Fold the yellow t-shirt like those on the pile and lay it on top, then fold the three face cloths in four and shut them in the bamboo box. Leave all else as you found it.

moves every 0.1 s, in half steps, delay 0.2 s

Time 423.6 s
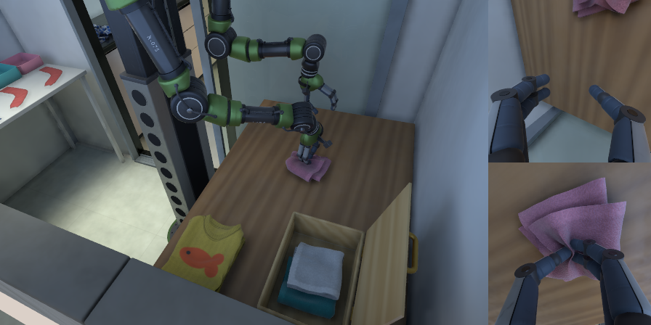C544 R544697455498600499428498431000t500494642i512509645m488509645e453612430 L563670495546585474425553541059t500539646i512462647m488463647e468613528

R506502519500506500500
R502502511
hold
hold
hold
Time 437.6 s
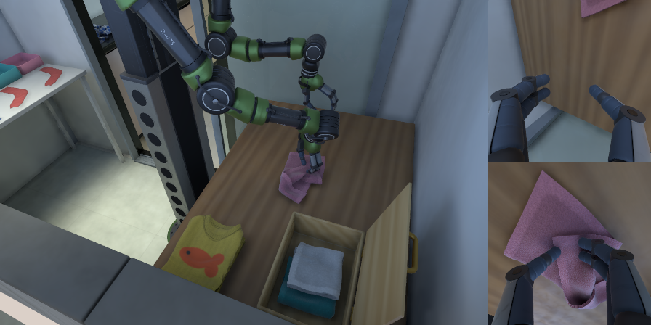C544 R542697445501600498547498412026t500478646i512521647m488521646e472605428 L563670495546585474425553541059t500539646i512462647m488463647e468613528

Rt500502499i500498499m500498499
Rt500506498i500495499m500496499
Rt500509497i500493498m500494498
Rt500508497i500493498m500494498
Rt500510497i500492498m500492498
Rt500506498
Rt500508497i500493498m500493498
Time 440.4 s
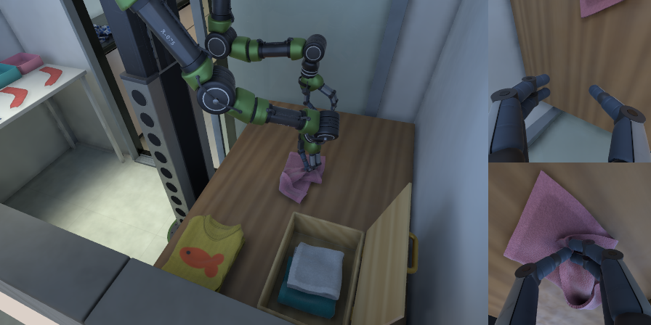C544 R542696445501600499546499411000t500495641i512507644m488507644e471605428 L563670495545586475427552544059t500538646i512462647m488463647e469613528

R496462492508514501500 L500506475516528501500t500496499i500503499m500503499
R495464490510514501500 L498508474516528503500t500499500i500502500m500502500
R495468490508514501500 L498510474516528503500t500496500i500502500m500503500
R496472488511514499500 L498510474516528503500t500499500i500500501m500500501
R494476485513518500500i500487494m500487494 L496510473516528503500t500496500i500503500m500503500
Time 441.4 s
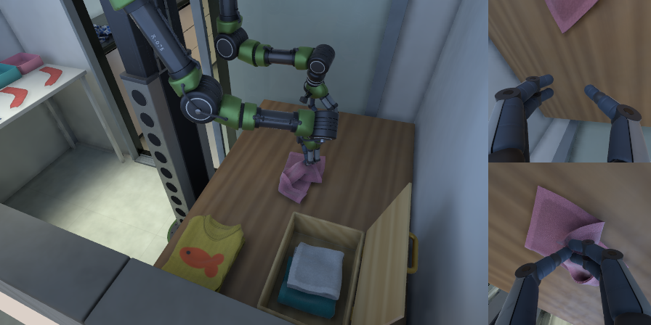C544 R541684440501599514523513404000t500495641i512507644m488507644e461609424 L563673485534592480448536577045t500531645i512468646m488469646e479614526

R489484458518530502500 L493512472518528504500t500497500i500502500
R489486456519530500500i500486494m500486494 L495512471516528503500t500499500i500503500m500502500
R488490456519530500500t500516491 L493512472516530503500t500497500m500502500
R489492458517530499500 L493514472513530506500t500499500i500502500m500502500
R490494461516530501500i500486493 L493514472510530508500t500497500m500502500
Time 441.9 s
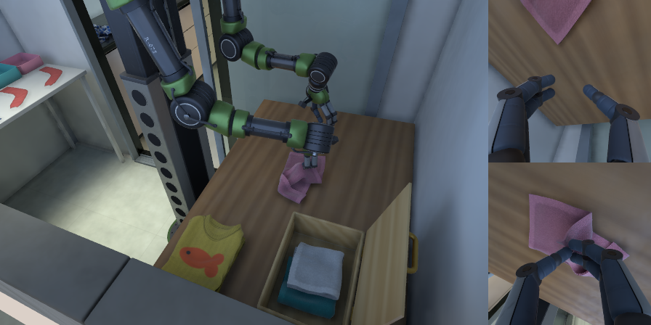C544 R539681433504597525504525403000t500495642i512507645m488507644e455611421 L562676479528595484463526589041t500529645i512471646m488471646e483614524

R491496465516528501500 L493514472509530510500t500499500i500502500m500502500
R493500470516524501500 L493516472509530510500t500497500m500502500
R494502473515520501500 L493516470510530508500t500499500i500503500m500502500
R495506477512516502500 L493518470510530508500t500497500i500502500m500502500
R495508477510514501500 L491518470509530510500t500499500i500502500m500502500
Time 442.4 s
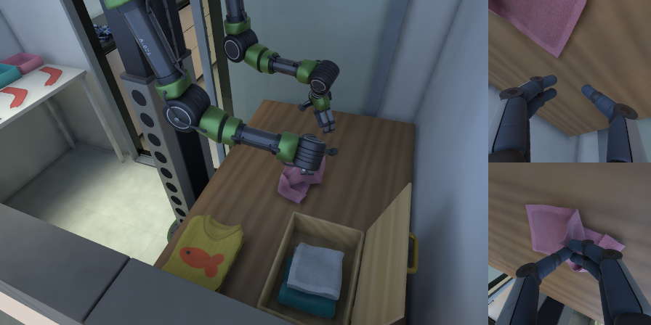C544 R538680426509593534487535407000t500495642i512507644m488506644e452611419 L560678474520597486480518596035t500526645i512474646m488474646e487614520

R496512480510512501500 L491518470509530510500t500497500m500502500
R498514480511512499500 L489518469509530510500t500499500i500502500m500502500
R498518482511512499500 L489520469509530510500t500497500
R498520482511512499500 L489520469509530510500t500499500i500502500m500502500
R497524484510514501500 L487522468508530509500t500497499
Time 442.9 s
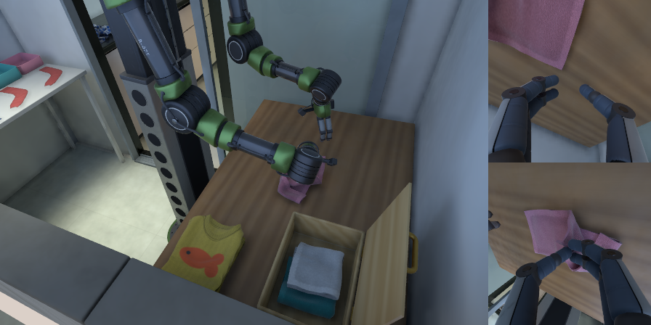C544 R537682422512591540479542412000t500495642i512506644m488506644e452611417 L559682468511599489499511599030t500523645i512476646m488476646e491614516

R498524487510512501500 L487520468508530509500t500499500i500502500m500502500
R499518491 L487522468509530510500t500497500
R499512496504506499500 L489520471510528508500t500494499i500504499m500504499
L491516478506522506500t500499500i500501500m500501500
L494510487t500503501
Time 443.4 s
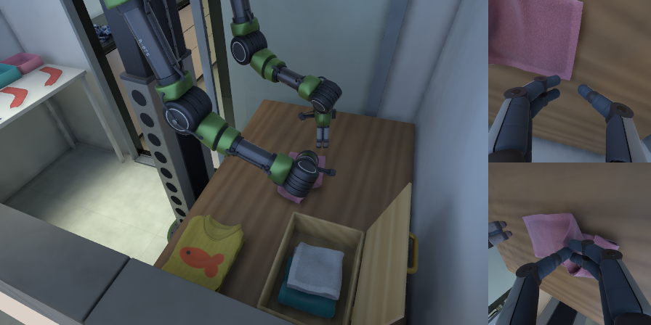C544 R537686420514588545472547416000t500495642i512506644m488506644e453611415 L557686462503600494518505598023t500519645i512479646m488479646e495613511

R497502501500500500500 Lt500504501i500499501
hold
hold
hold
L497512497
L494522492497498501500
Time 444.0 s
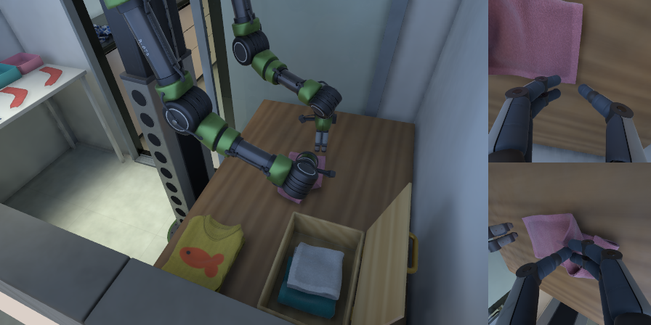C544 R537686420515588545472547416000t500495642i512506644m488506644e453611415 L556687460501600495524504597026t500522646i512479647m488479646e496612510

L493530489495498503500
L492532487494498504500
L493530489494500504500
L495528490494500504500
L496528492
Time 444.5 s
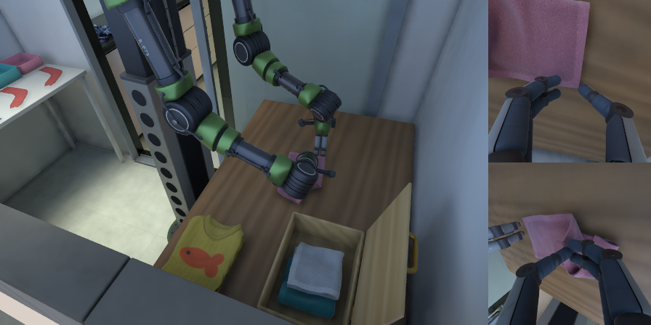C544 R537686420515588545472547416000t500495642i512506644m488506644e453611415 L555691458500600493523507597026t500522646i512479647m488479646e497612508

L496526494495500503500
L497524497
L498522499
L500522500
L499520502
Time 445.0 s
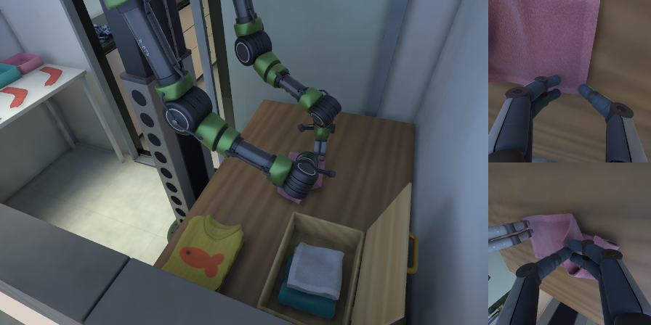C544 R537686420515588545472547416000t500495642i512506644m488506644e453611415 L554696457498599490523510597026t500522646i512479647m488479646e498612507

L497518501
L497516501
L497512501
hold
hold
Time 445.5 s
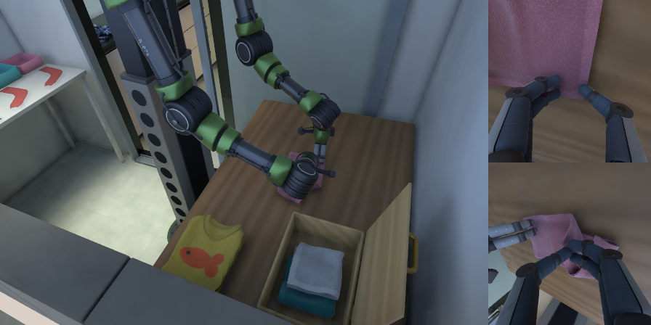C544 R537686420515588545472547416000t500495642i512506644m488506644e453611415 L554699457498599490523510597025t500522645i512479647m488479646e499611506

hold
Lt500497499i500503499m500502500
Lt500493498i500506498m500504499
Lt500491497i500507498m500506498
Lt500491497i500507498m500507498
Lt500492497i500508498m500507498
Lt500493497i500508498m500507498
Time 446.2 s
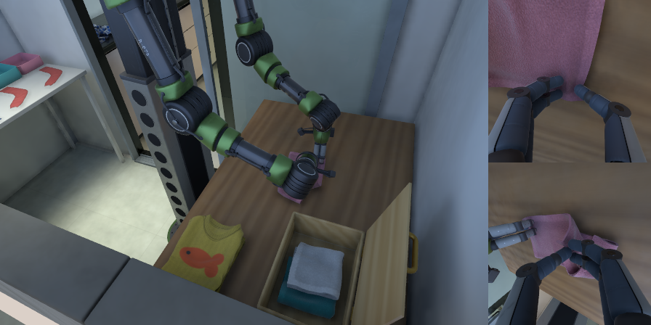C544 R537686420515588545472547416000t500495642i512506644m488506644e453611415 L554700457498599490523510597011t500513643i512484645m488485645e499611506

Lt500495499
Lt500495499i500505499m500505499
Li500505499
Lt500494498i500506498m500505499
Li500506498m500505499
Lt500492497i500508498m500507498
Lt500491496i500509497m500508497
Lt500488494i500511496m500510496
Lt500486493i500512495m500511495
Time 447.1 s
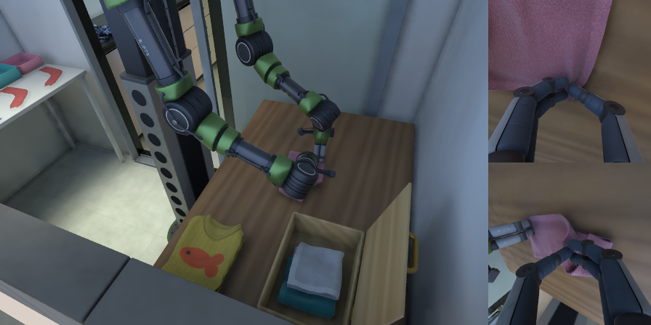C544 R537686420515588545472547416000t500495642i512506644m488506644e453611415 L554699457498599490523510597000t500506642i512491644m488492644e499611506

Lt500485492i500513494m500512495
Lt500484492i500514494m500513495
hold
Lm500513494
Lt500484491i500515494m500514494
Lt500483491
Li500515493
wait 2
R494496500499502497500 L496494501499500497500
R488492498 L491484501497502495500
R482490496497502495500 L487476502497502491500
R478488497497504495500 L484472503495504490500i500515493
R478488497497504495500 L482470502496504488500
R478488497497504495500 L482470502496504488500
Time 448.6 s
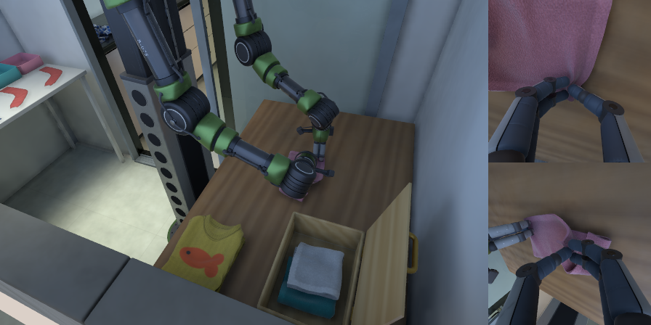C544 R536685419516588544472547416000t500495642i512506644m488506644e450612417 L553697457501599489524511597000t500506642i512491645m488492645e496612509

R478486497497504495500 L482470502496502488500
R478486497498504493500 L482470502496502488500
R478486497498504493500 L484468503496502488500
R480486497498504493500 L482468502496502488500
R480484497497504495500 L482468502495504490500
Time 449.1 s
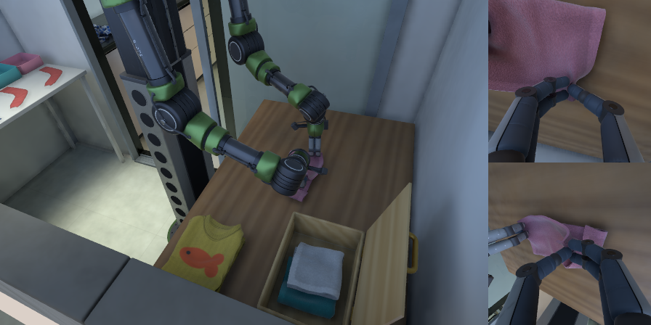C544 R532682418521588542471547416000t500495642i512506644m488506644e443613420 L550691457508599486527511596000t500506642i512491645m488492645e490614515

R479484499497504495500 L482470502495504490500
R477484499497504495500 L482470502498504489500
R477484499496504494500 L482470502498504487500
R477484499496504494500 L480470502499504485500
R478482501496504494500 L480470502497504484500m500514493
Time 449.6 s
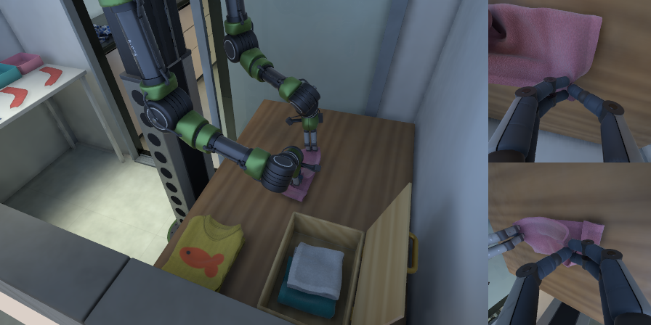C544 R528679418525588540471547416000t500495642i512507644m488506644e437614423 L548685457515597483530512595000t500506642i512491645m488492645e486614521

R478482501497504495500 L480470502497504484500
R478480501497506495500 L480470502497504484500
R477480501497506495500 L480470502497504484500
R477480501497506495500 L478470501497504484500
R477480501498504493500 L478470501497502484500
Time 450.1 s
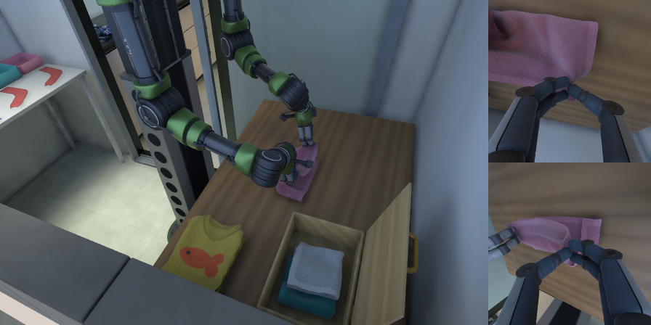C544 R524675417530588537470546416000t500495642i512507644m488506644e431614427 L544678458525595481533510594000t500506642i512491645m488492645e482614527

R477480501496504492500 L478470501497502484500
R477480501496504492500 L478470501497502484500
R476478502496506494500 L478468501497504484500
R478478503497506495500 L478470503499504485500
R478476503497506495500 L478468503499504485500
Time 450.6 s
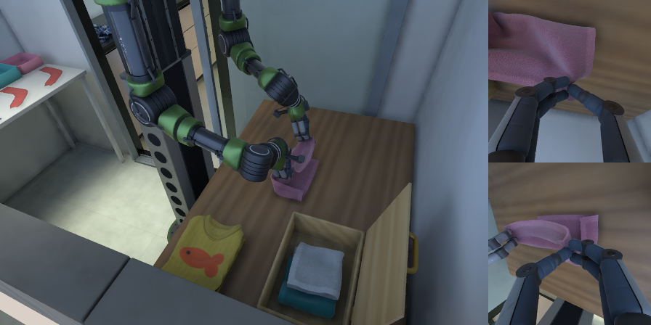C544 R520671417535587534470545416000t500495642i512507644m488506644e424614431 L541672458534592479536508593000t500506642i512491645m488492645e480614532

R478476503497504495500 L478470503499504485500
R478478503497504495500 L480472502498504487500
R482484502 L485480501497504491500
R491492503499502497500
L496496501499500497500
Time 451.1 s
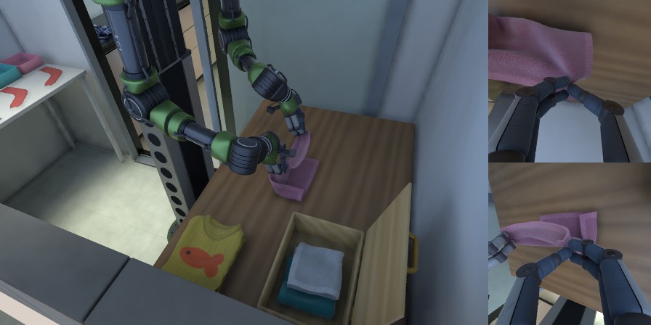C544 R516666418539587531468545416000t500495642i512507644m488506644e419613435 L537666458542588477539505592000t500506642i512491645m488492645e479613537

hold
hold
hold
hold
hold
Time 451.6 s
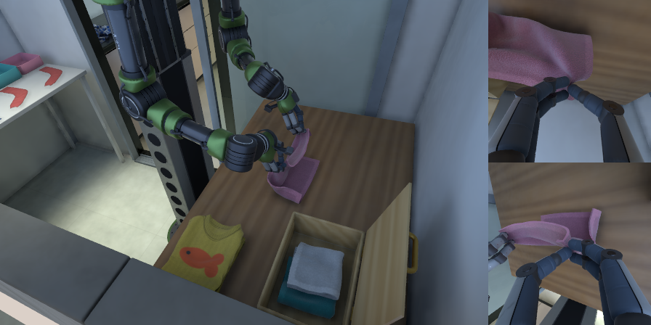C544 R515665418539587531468544416000t500495642i512507644m488506644e418613436 L536665458544587476539505592000t500506642i512491645m488492645e479613537

hold
hold
hold
hold
hold
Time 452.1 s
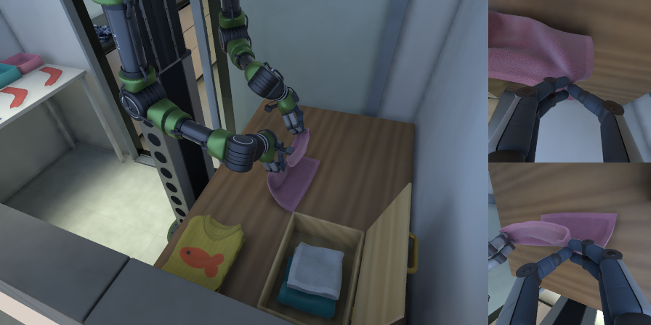C544 R515665418539587531468544416000t500495642i512507644m488506644e418613436 L536665458544587476539505592000t500506642i512491645m488492645e479613537

hold
R496508494 L499510502502502501500
R493516489501500503500 L501518503505502504500
R492524485503500505500 L501524503506502506500
R493526483503500505500 L502526501506502508500
R495528484503500505500 L504528499506504508500
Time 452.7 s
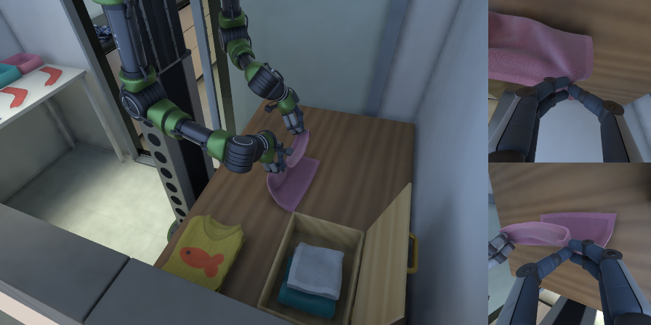C544 R515666417539587531468545416000t500495642i512507644m488506644e419613435 L536666458543587477540505592000t500506642i512491645m488492645e480613537

R494528485503500505500 L504528499506504508500
R496530488504500506500 L504528499506504508500
R498530489 L504528499506502508500
R501530490504500506500 L507528498506502508500
R503530491503500505500 L508530496507502511500
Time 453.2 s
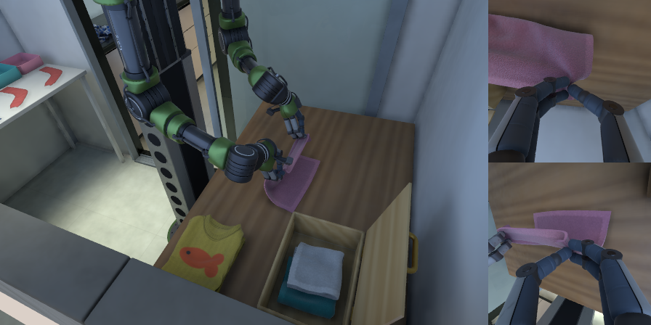C544 R514671414536587533466545417000t500495642i512507644m488506644e422613434 L537671458537590479542503591000t500506642i512491645m488492645e480613534

R506532489502500507500 L510532495509504511500
R508532490502500507500 L513532492509504511500
R510532489504500508500 L515532492509504511500
R514532490 L518532491508502513500
R515532488504500506500 L518532491508502513500
